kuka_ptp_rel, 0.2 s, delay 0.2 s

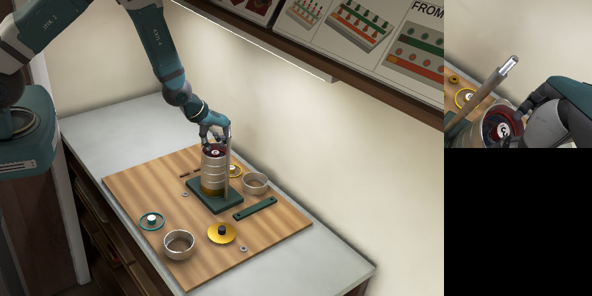R joints -6 41 121 -20 0, 571 69 199, 2 0 -100, 99 11 2, 16, tips 15 25 124, 15 69 125, 7 43 73. Torso joints 876. Base. Camera 242 -935 928, 27 77 -57, 95 -31 3

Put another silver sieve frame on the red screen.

PTP_REL {A1 3.33, A2 -0.76, A3 5.88, A4 -5.72, A5 -0.58}
GRIP(62.2)
SET_thumb({thumb_x 0.0, thumb_y -5.3, thumb_z 0.6})
SET_index({index_x -0.1, index_y 7.7, index_z 0.2})
